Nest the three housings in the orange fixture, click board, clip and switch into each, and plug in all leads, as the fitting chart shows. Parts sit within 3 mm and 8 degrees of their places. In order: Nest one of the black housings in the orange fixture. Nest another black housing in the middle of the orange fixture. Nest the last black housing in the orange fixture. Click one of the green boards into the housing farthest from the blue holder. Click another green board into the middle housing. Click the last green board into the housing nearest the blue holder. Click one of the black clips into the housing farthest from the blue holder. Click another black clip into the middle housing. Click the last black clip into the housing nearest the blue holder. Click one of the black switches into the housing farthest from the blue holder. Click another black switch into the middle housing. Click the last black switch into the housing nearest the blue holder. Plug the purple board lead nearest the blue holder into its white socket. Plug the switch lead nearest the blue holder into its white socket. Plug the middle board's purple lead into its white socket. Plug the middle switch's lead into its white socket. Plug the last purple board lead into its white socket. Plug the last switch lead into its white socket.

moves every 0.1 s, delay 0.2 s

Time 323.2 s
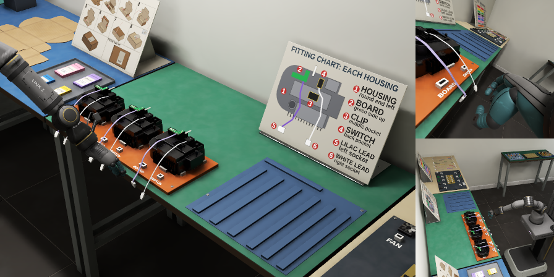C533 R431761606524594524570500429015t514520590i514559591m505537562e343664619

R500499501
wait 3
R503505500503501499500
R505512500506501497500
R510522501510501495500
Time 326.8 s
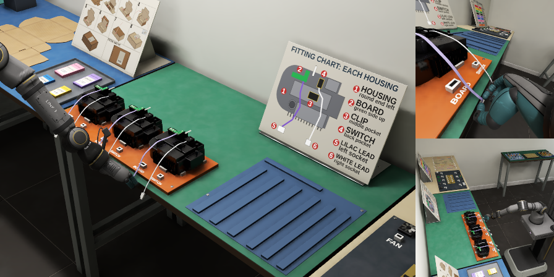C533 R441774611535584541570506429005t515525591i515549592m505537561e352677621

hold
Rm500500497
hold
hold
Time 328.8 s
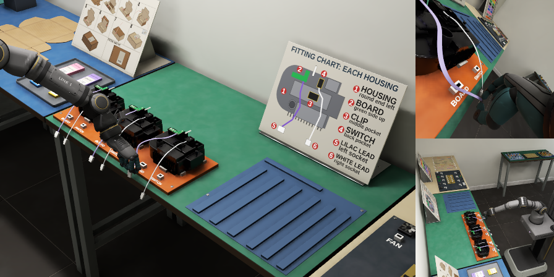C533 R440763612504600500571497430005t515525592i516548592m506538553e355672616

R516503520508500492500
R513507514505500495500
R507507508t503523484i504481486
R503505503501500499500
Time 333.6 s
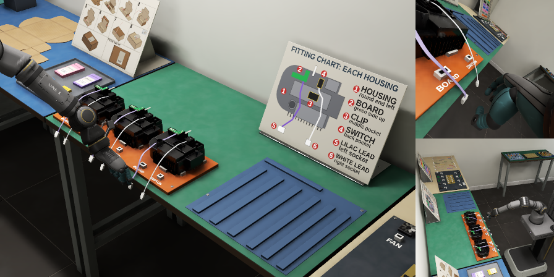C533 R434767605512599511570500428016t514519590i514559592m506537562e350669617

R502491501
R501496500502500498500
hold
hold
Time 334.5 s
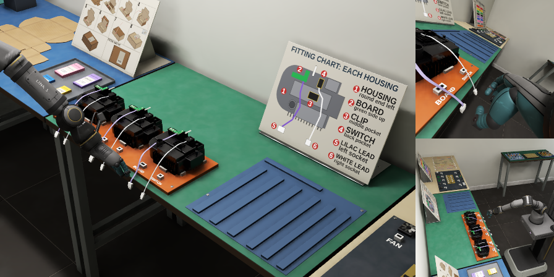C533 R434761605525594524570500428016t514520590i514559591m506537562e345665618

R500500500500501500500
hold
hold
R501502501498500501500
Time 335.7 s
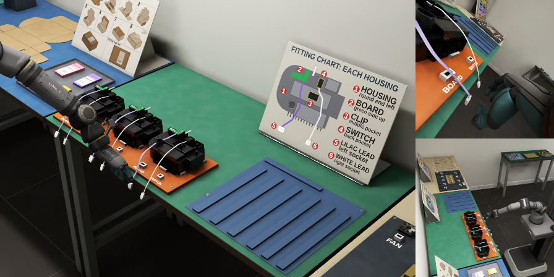C533 R435769607512599504567495426015t514520590i514558591m506537562e349672620

R501502501
hold
hold
hold
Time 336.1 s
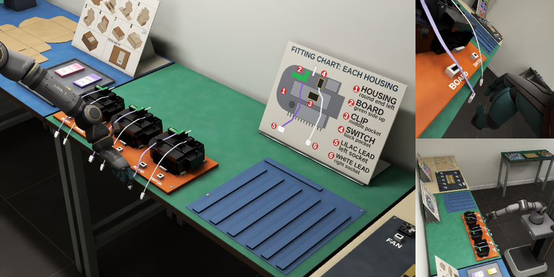C533 R435771608508600498566493426015t514520590i514558591m506537562e352676621

R504506501500500501500
R508512504
R510514505500500502500
R508510506
R505505504
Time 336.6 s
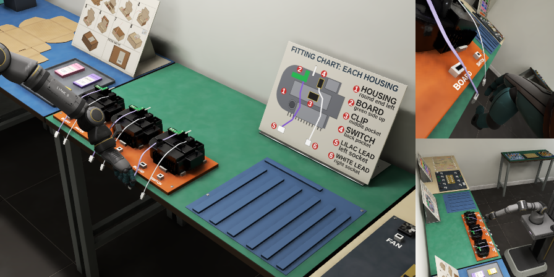C533 R437774609507600497566493426015t514520590i514558591m506537562e353678621

hold
R501500500
hold
Rt500504500i500495500
hold
Ri501495500
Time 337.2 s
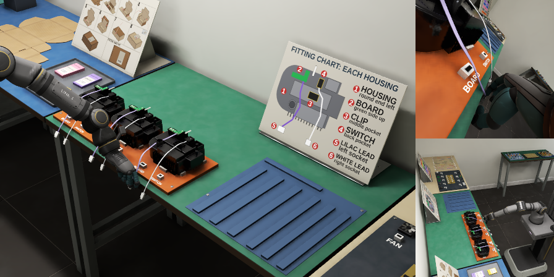C533 R438776610506600498567494426015t514520590i514558591m506537562e356681621

Rt501503500i501495500
Ri501495500
Rt500502500i500495500
Rt500499499i500499499
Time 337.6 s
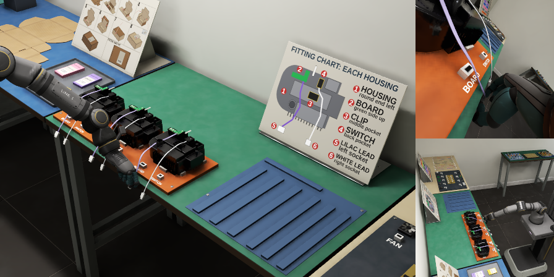C533 R438776610507600498567494426009t514524590i515553592m506537562e355681621

Rt500503498i501496497m500500499
Rt500507497i501494496m500500497
Rt500508497i501493496
Rt501509497i501492497m500500497
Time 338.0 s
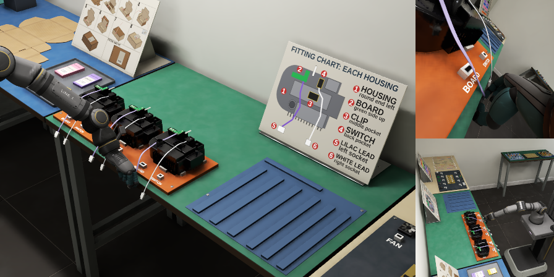C533 R438776610507600498567494426006t515524590i515550591m506537562e355681621

Rm500500497
hold
Rt501509496i502491496m500500497
hold
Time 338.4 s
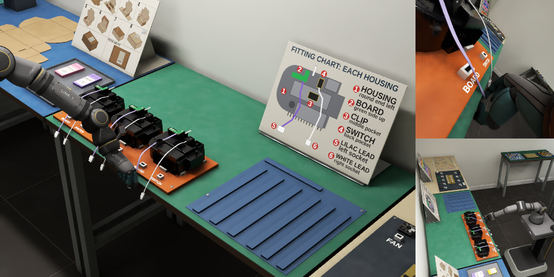C533 R438776610507600498567494426005t514526590i515549591m506537558e355681621

hold
R500493499499499501500t502515493i502487492m500500498
R500484499498498503500t503520489i503483488
R501471501499497504500t503520488i503482487
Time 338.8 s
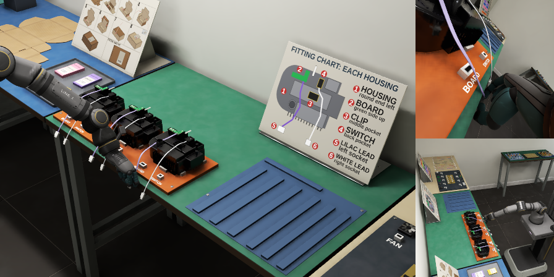C533 R438776610507600498567494426005t514526590i516549592m506537555e355681621

R503464505501497503500t503521488i504481487m500501499
R508464511506498497500
R512471517510499491500t503521487
R516483522512500488500
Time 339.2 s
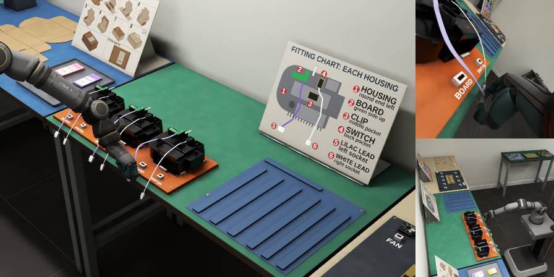C533 R438768611503600497569496428005t515526591i515549592m506537553e355675618

R518493524512500488500
R518502520508500491500
R514507514505500494500
R508507508
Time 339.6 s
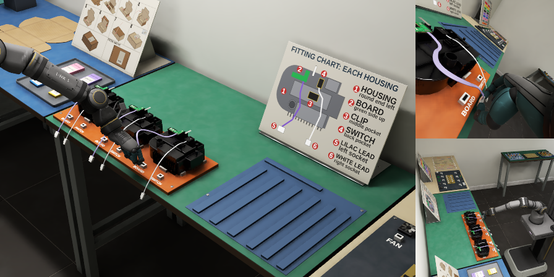C533 R443760617513599508569497428005t515526591i515549592m506538553e353672618

hold
hold
hold
R500500499500503500500
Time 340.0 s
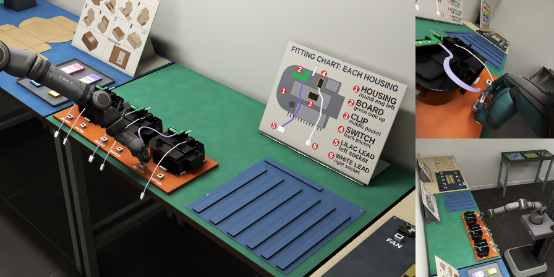C533 R448762622520597514569496428005t515526591i515549592m506538553e354676619

R500501499500505500500
R500502499500505500500
R500502499
R500502499
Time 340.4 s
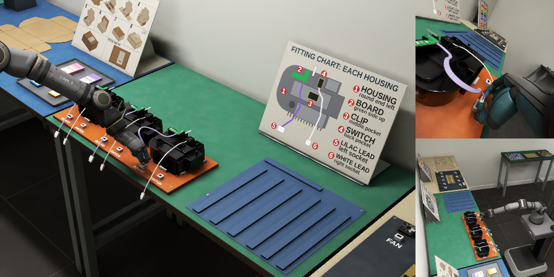C533 R448762622521597513566496425005t515526591i515549592m506538553e354676619

R501502500
hold
hold
hold
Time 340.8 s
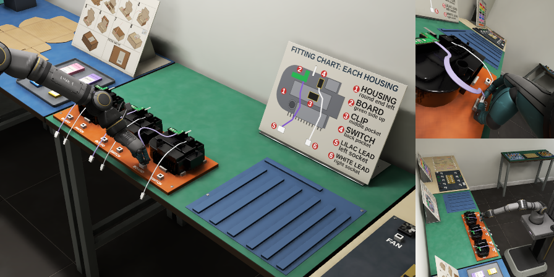C533 R448763622521597513565496424005t515526591i515549592m506538553e354677620

R500502500t503523485i505479484
R500503500t503524484i505478483
R500504500500499500500
R500505500500498501500
R500506500500500501500
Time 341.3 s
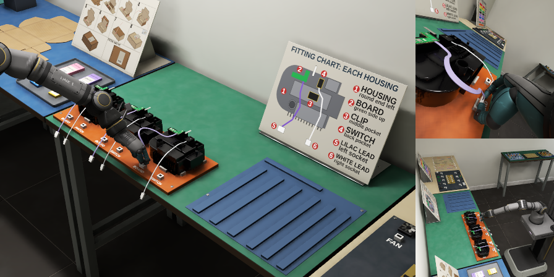C533 R448763622521597513565496424005t515526591i515549592m506538553e354677620

R500507500500503501500
R500507500500503500500
R501507501500500500500
hold
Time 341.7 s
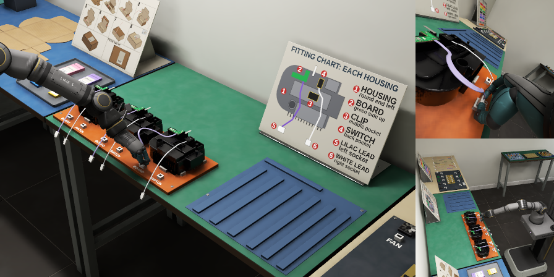C533 R448763622521597513565497424005t515526591i515549592m506538553e354677620

hold
hold
R500507501
R500508500
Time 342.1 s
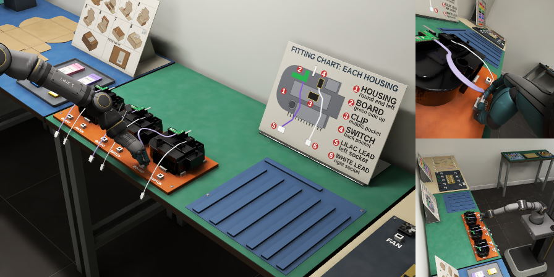C533 R448764622521597513565496424005t514526591i515549592m506538553e354678620

R500509501500499501500
R500510501
R501510501
R501508501
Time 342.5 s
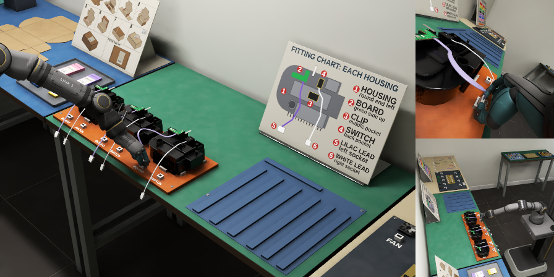C533 R447765622521597514565497424005t515526591i515549592m506538553e354678620

R501508501500501500500
hold
hold
hold
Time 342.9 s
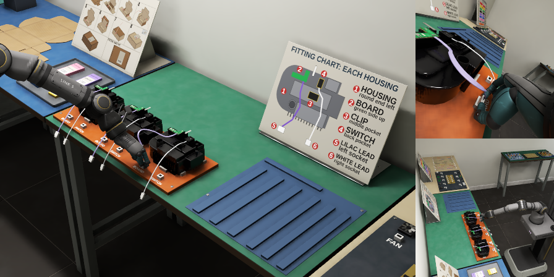C533 R447765622521597514565496424005t514526590i515549592m506538553e355678620

R501506501t502513494i503487493
R501505501t499500500i500499500
R501503501t500499500i500501500
R501501500t500498500i500502500
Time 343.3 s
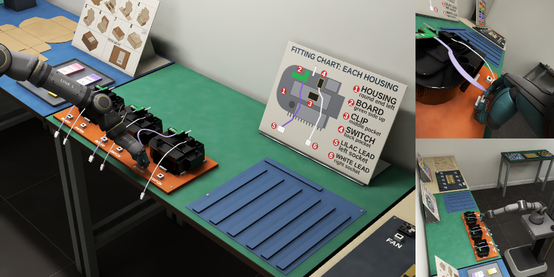C533 R447765622521597514565496424005t514526590i515549592m506538553e354679620

Rt500497500i500502500
Rt500497500i500502500
Rt500492500i499508499m500499503
Rt500495500m500498506
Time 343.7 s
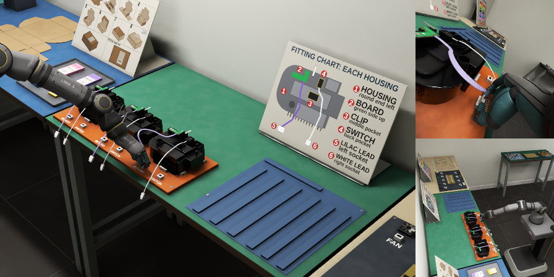C533 R448765622521597513565497424008t514524590i515552592m506538553e354679620

Rt500498500m500498506
Rt500501500m500500505
Rm500500504
R499499499t500502500i500497500
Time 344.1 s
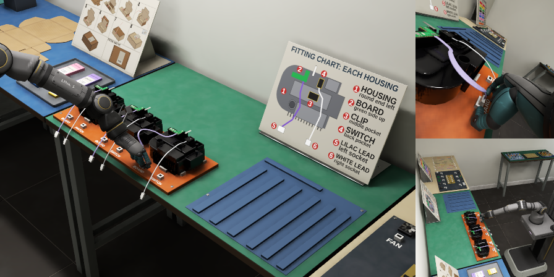C533 R448765622521597513565497424016t514519590i514559591m506536559e355679620

R493495494t500503500
R487490486t501510497i502490496m500500499
R479486471500499500500t500501500i500499500m500500501
R478486458502498499500t500508497i501492497m500500499
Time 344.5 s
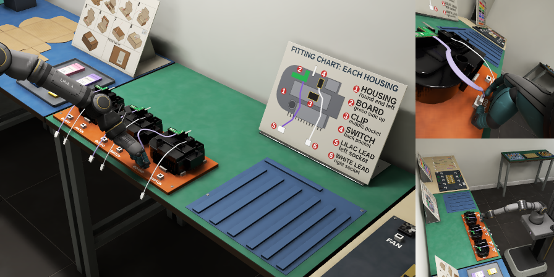C533 R446765621521597514565497424012t514521590i514556591m506536562e354678620

R491491446504497498500t500497502i499504502m500501501
R507497442507496497500
R517501450506496497500
R515501463505497497500
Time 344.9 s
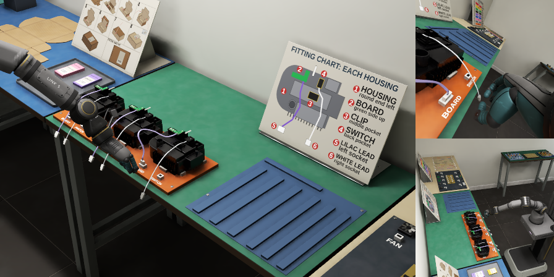C533 R441760606523596517567498426006t514526589i515553590m506537562e349668618

R509500480503498498500t500499500
hold
R501500498
R500500500
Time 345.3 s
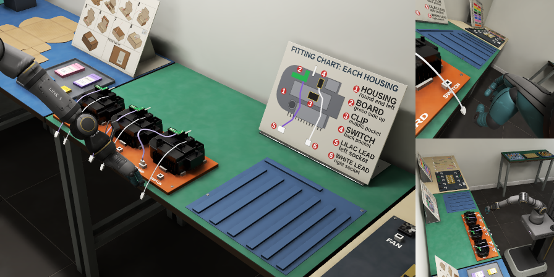C533 R446761594525594524569500428011t514523591i514556591m506537562e356665609

hold
R500500500
R500502501497500502500
R501505502495500505500
R502508504490500509500
R502511505487500511500
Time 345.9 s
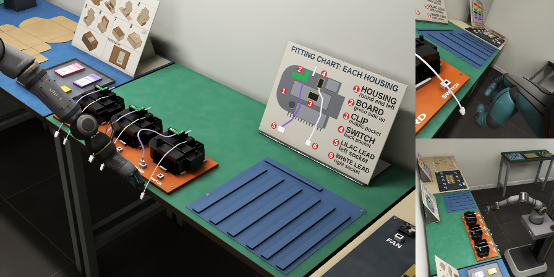C533 R446761593524595522570500428011t514523591i514556591m506537562e356665609

R502513506484500513500
R502515508484499513500e513520502
R502515507484500514500
R502514506484500513500
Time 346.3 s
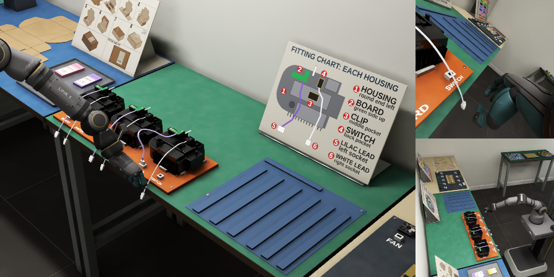C533 R446765595510599507570498428011t514523591i514556591m506537562e359670610

R501511505487500511500
R501508504490499508500
R501504502
R501502501
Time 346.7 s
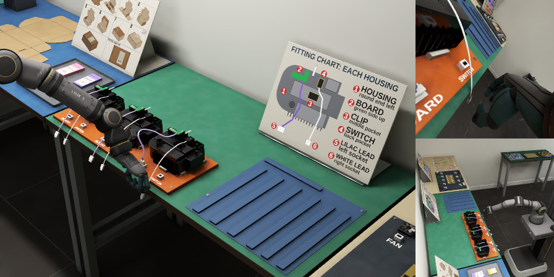C533 R446770597495599489570495429011t514523591i514556591m506537562e364678611

hold
R500500500
hold
R500500500
R501504500500502501500
R503508501501503501500
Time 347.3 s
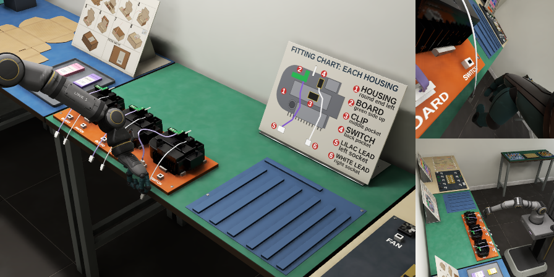C533 R446771597493599485571495430011t514523591i514556591m506537562e365681611

R504512502501504501500
R505512502501504501500
R504511503501503501500
R504508503
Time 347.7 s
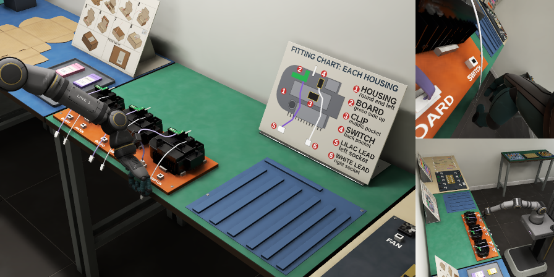C533 R447774597491599486568496427011t514523591i514556591m506537562e367684610

hold
hold
hold
Rt500503500i500497500
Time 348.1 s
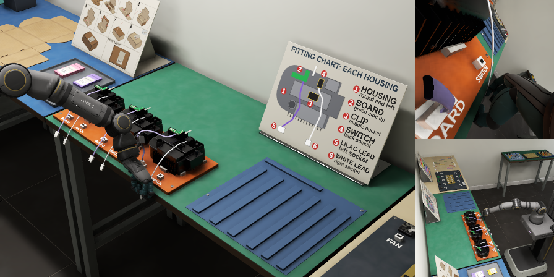C533 R448777598490599487567497426011t514523591i514556591m506537562e368688610

Rt500505500i500495500
hold
Ri500495500
Ri500495500
Rt500501500i501495500
Rt500502500i501495500
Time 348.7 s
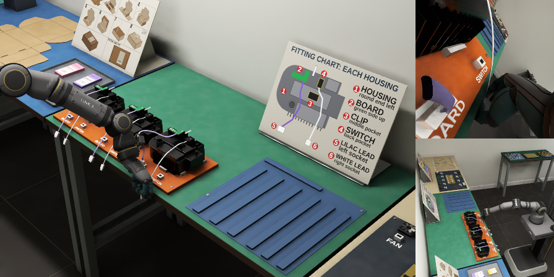C533 R448777598490599487567497426004t515527591i515551592m506537562e368688610

Rt500499499i500499499
Rt501503497i501496497m500500498
Rt501507496i501493495m500500497
Rt501508496
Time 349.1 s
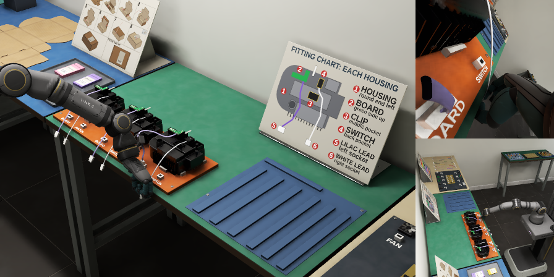C533 R448777598490599487567497426002t514527591i516547592m506537562e368688610

Rt501509496i502492496m500500497
hold
Rm500500497
hold
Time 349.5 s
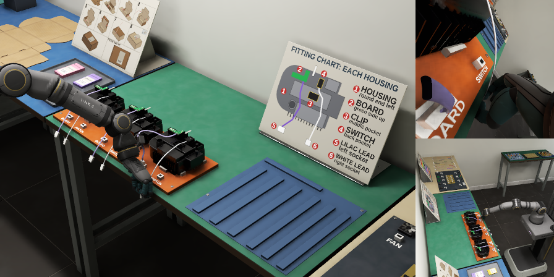C533 R448777598490599487567497426001t515528590i516547591m506537559e368688610

hold
R500497499501500498500t502514493i500487492m500500498
R500492499504500496500t503519489i501483488m500500498
R500483499507500492500i502483487m500500498
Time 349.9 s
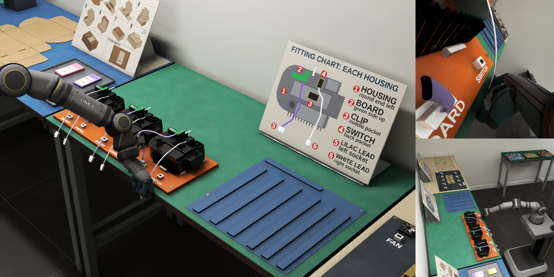C533 R448777598490599487567497426001t515528590i519546591m506537556e368688610

R500476499510499489500t503520488i504481487m500500498
R502472500513499486500m500501498
R505472503514500485500
R512473506515500484500
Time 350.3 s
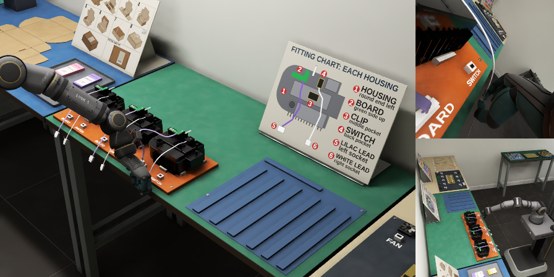C533 R448772598498600495567497426001t515528590i516546592m506537554e365681610

R519476511515500484500
R524484514514500486500
R525494517512500488500t502518489i504485488
R522503516508500491500
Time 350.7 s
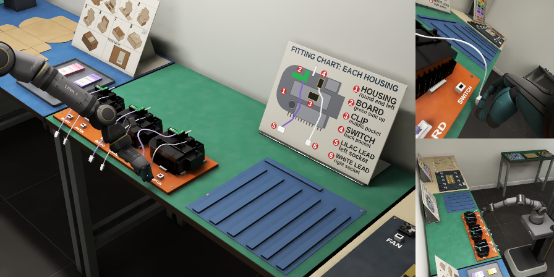C533 R453762601518598513567497426000t516533589i517541589m506538552e361672610

R515507512505500495500
Rt502518488i504484487
Rt502518487
hold
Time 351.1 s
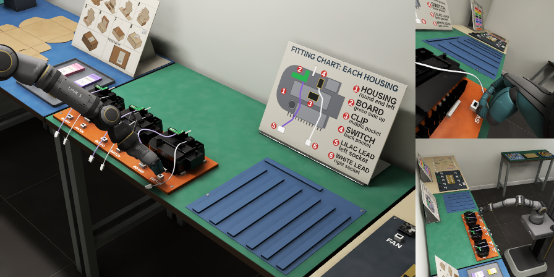C533 R461761607529593524567498425000t516534590i516541590m506538552e363676611

Rt502516489i503486489m500500499
Rt501511493i502490493m500501498
Rt500506496i501494496
R498497497t499501499i500499499m500501498
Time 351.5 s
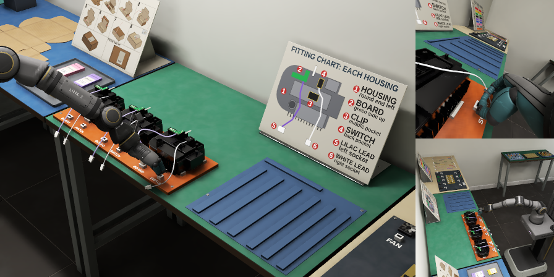C533 R461762607529592525567499425000t516534590i516541591m506538552e363676611

R492491492t499499499i500501500m500499501
R483489482500499501500t499498499i500502500m500499502
R472493469499498502500t499494500i499507501m500498505
R467500462498497503500t500490501i499513501m499500506
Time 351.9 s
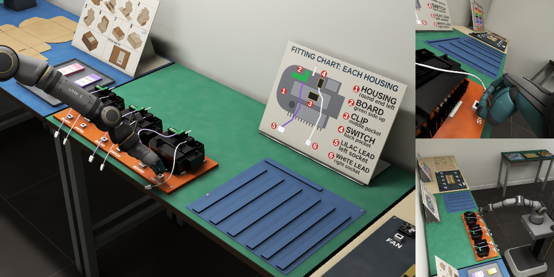C533 R461761607529592525567499425000t515533590i517542591m506539550e362675610

R470504465498497503500t500489502i498514501m499500507
R479505476499497503500t500493501
R490503487t500497500i499504500m500500504
Rm500499504
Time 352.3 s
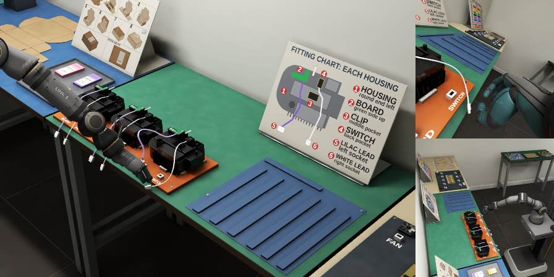C533 R450760595526593524569499427009t514524590i515554592m505538557e358667608

R500500499i500499500
Rt500501500
hold
R501500500500502501500
